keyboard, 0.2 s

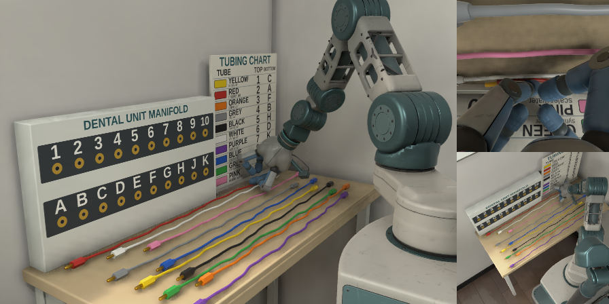R 71 375 1256, -51 77 37, -86 -45 -25, 0, tips 0 3 156, 21 0 125, 0 21 124, -21 0 125. Camera 1212, 0 23 97, 100 1 0

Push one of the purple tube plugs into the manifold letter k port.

> d2 r2 s2 l1 z5 thumb 0 -1 1
